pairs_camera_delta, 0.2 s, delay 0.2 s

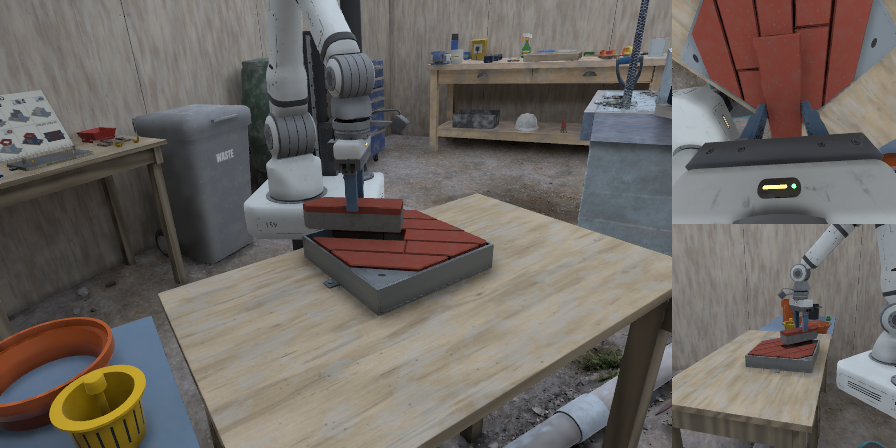R 37 -47 843, 6 91 40, -23 41 -88, 50. Base. Camera 416, -7 -92 -39

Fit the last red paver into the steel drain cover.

position x=+3 y=+1 z=+2 rotation rx=-0.2 ry=+0.2 rz=+0.0 grip=-12
